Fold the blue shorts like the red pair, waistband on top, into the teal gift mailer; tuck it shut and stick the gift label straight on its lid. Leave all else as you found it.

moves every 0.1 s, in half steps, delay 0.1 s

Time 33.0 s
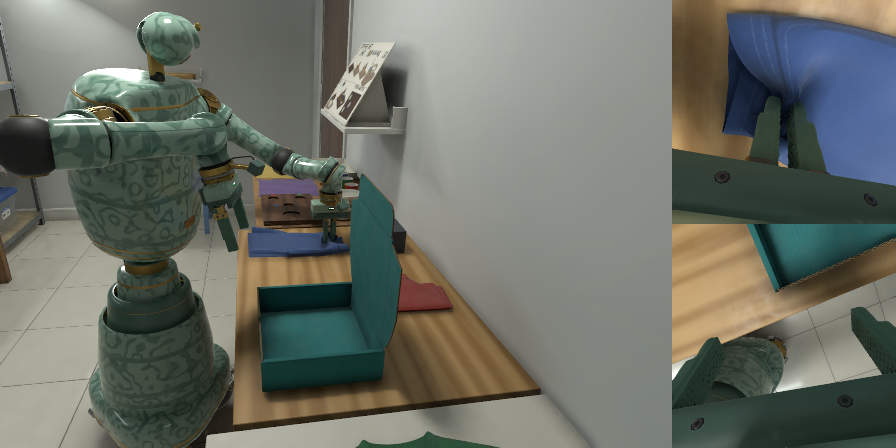C522 R452596465525597500502500400110e386539414 L498640560500600500402500480008e458592620

L506500502500500500512
L510498502
L512496503500500500512
L512496503
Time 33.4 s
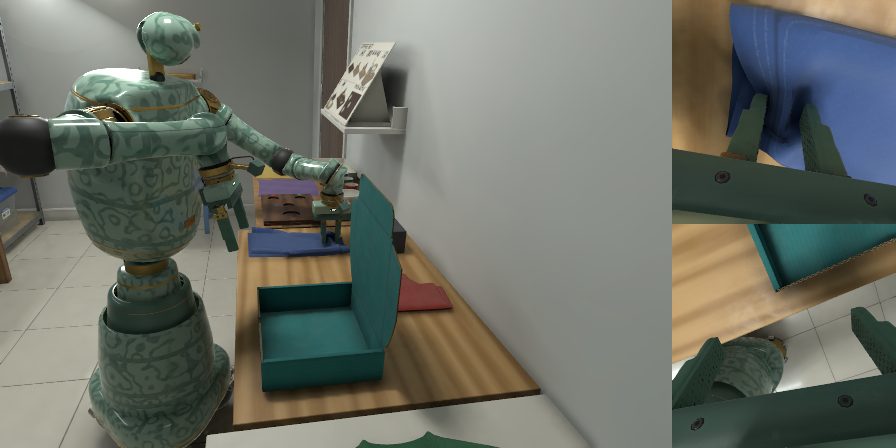C522 R452596465525597500502500400110e386539414 L499640560500600500402500481030e458592619

L512496503498500499512
L514496503
L513496505500500500512
L512496503
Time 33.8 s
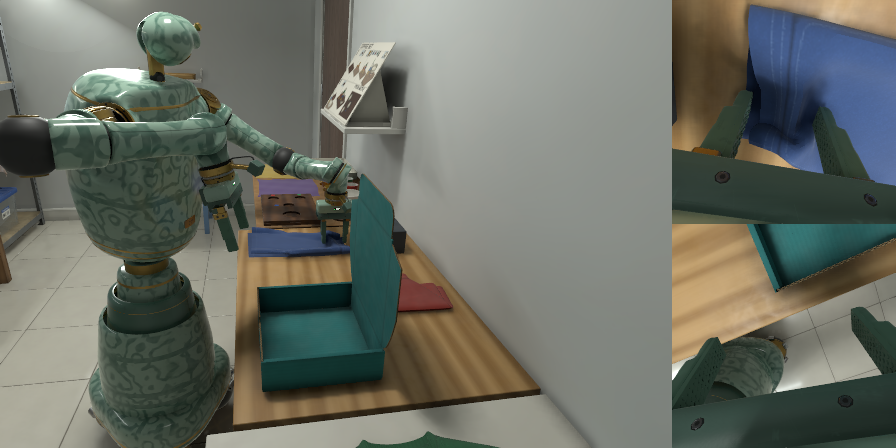C522 R452596465525597500502500400110e386539414 L502640560500600500402500481054e458592619

L512498503
L508498501
L502496501
hold
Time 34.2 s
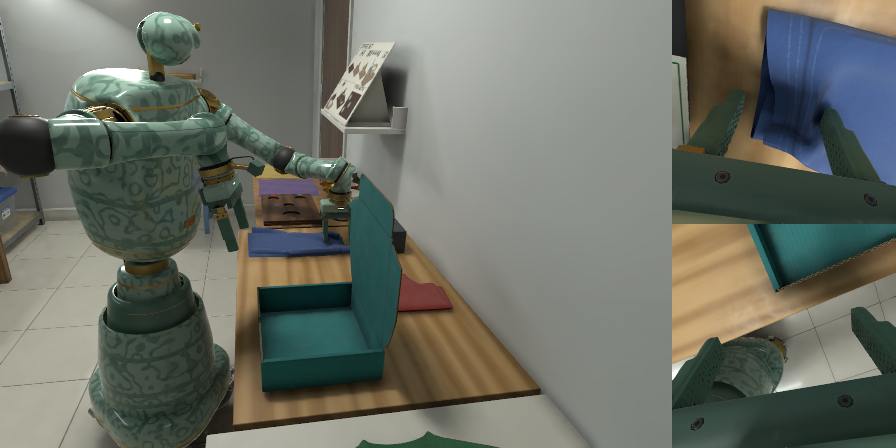C522 R452596465525597500502500400110e386539414 L505640561500600500402500481066e459591617

hold
hold
L496506500499500502495
L494510500500498506500
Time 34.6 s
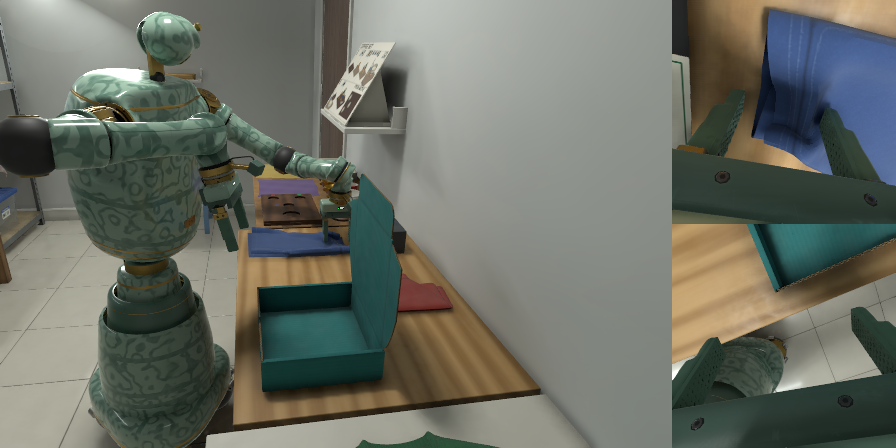C522 R452596465525597500502500400110e386539414 L505639561500600500402500481065e459591618

L494512498500498506500
L498510499498500506500
L499510502
L498506499499500502495
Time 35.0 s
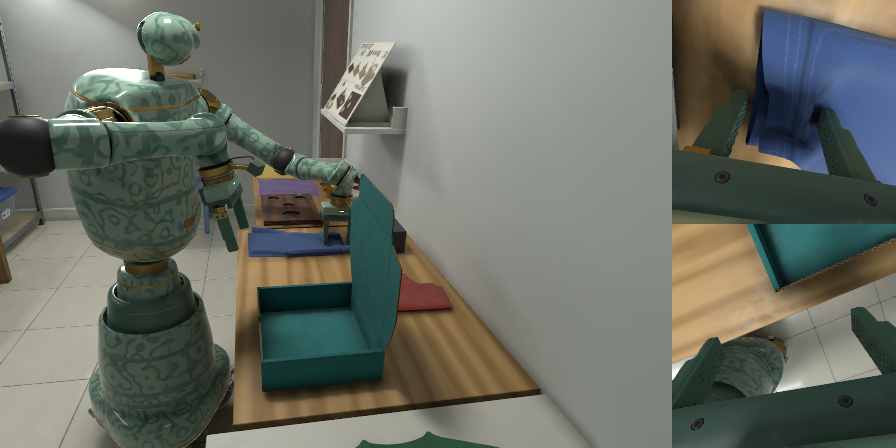C522 R452596465525597500502500400110e386539414 L504642561495600499402495480061e459591617

L496502498
L496500500499500502492
L494500500
L494500500499500502496
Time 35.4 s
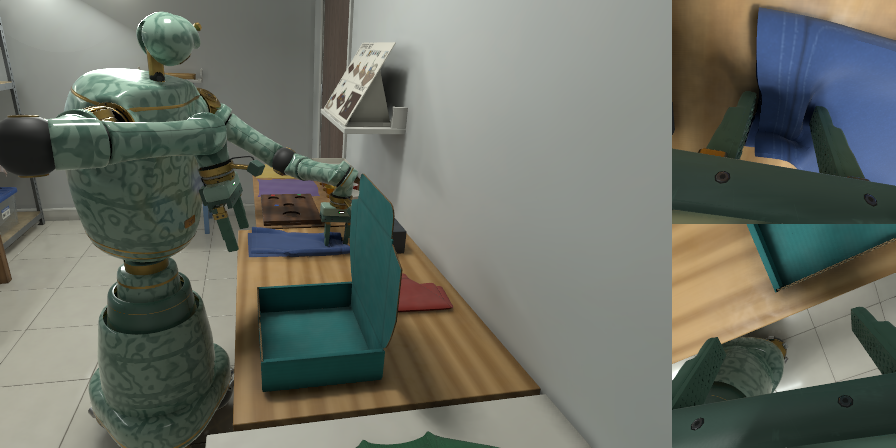C522 R452596465525597500502500400110e386539414 L504643560494600499402494481048e459591616

L494500500
L494500500499500502494
L494500500
L494500500501500503495
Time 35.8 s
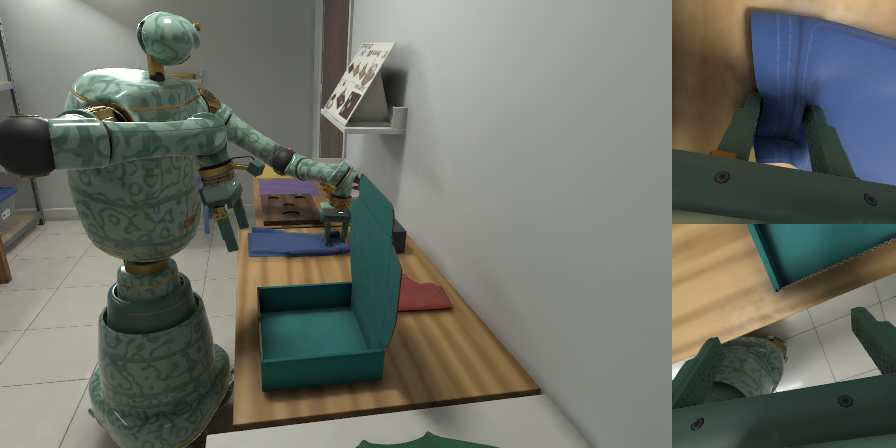C522 R452596465525597500502500400110e386539414 L502643560492600498402492481039e459592617

L494500500
L494500500499500502495
L494500500498500504500
L494500500498500504494
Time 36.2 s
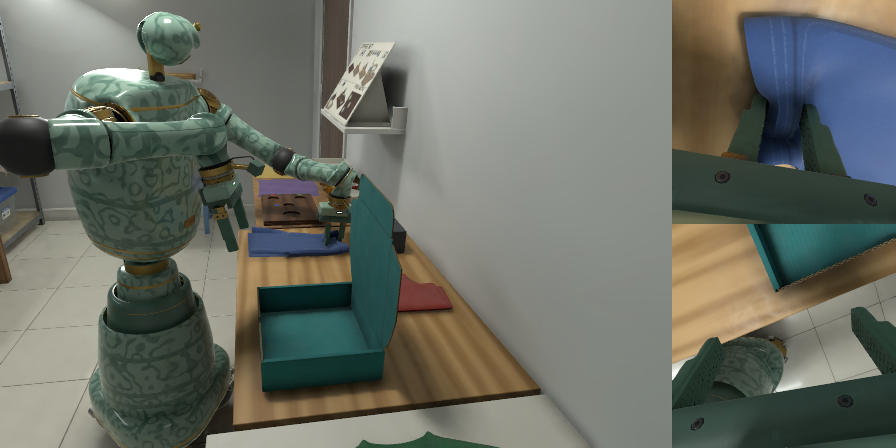C522 R452596465525597500502500400110e386539414 L501643560491600498402490481029e459592617

L493500497498500504500
L494500500500500506495
L494500500500500506500
L494500500498500506493
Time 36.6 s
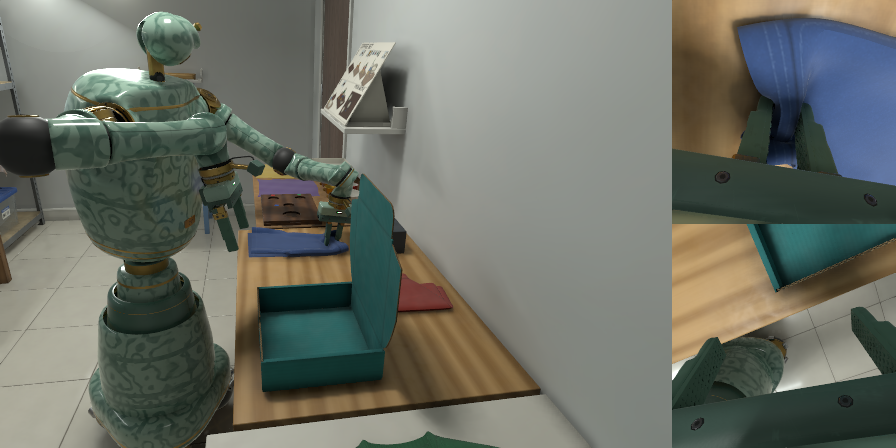C522 R452596465525597500502500400110e386539414 L500643560486599497403486481020e459591616

L494500500
L494500500500500500492
L494500500502500501492
L494500500500500500493
